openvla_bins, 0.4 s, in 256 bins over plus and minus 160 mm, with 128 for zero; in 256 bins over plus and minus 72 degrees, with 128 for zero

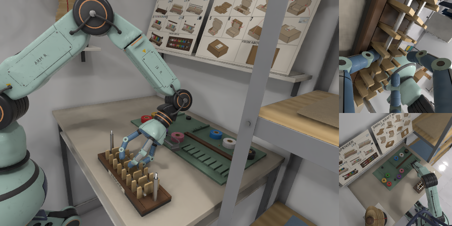R -120 150 641, -60 77 -23, -48 -57 -66, 50, tips 0 -39 146, 26 15 147, -26 15 147. Base. Camera 450, 8 -92 -37

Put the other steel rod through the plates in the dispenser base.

133 127 131 128 128 128 88 128 131 128 128 128 128 128 128 128 128 128 128
